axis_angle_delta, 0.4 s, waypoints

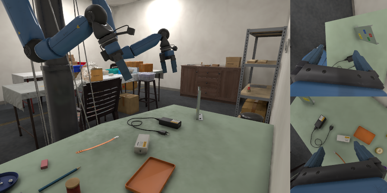R 522 45 298, 24 35 -90, 84 -55 1, 94. L 368 515 263, 17 11 -98, 95 -27 14, 94. Base. Camera 1031 -352 383, -69 67 -26, 70 71 0

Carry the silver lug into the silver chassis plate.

right position: -0.7 -0.5 -3.0; rotation: -0.37 -0.49 0.79 26.9; gripper: 8.4
left position: 0.0 0.0 0.0
base: 0.0 0.0 0.0
